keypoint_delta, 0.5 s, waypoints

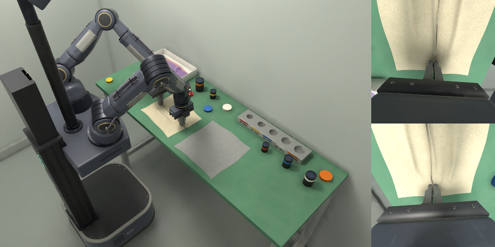R -41 1137 1110, 0 100 0, 80 0 60, 3. L -155 1137 1263, -1 100 1, -80 0 -60, 2. Base. Camera 2002, -2 72 70, 100 2 0

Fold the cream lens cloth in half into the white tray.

R500470498496499498503499503 L500470501496501497504501502 B500500500
